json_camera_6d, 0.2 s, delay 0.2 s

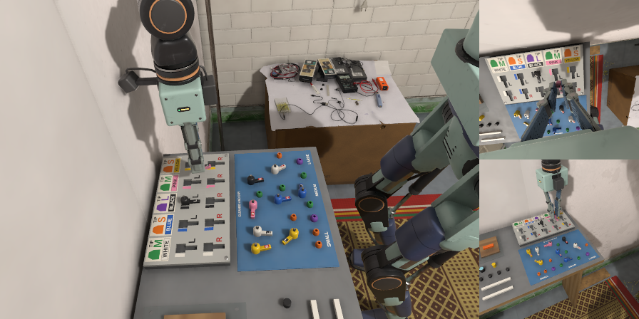R -80 -1 625, 5 69 72, -16 -71 69, 14. Base. Camera 514, -4 -70 -72
{"arm": {"position": [-0.080, -0.001, 0.625], "rotation": [-0.986, 0.150, -0.076, -0.161, -0.708, 0.688], "gripper": 0.014}, "base": [0.000, 0.000, 0.000]}

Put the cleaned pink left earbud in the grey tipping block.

{"arm": {"position": [-0.102, 0.019, 0.635], "rotation": [-0.999, 0.045, 0.007, -0.027, -0.720, 0.693], "gripper": 0.009}, "base": [0.000, 0.000, 0.000]}
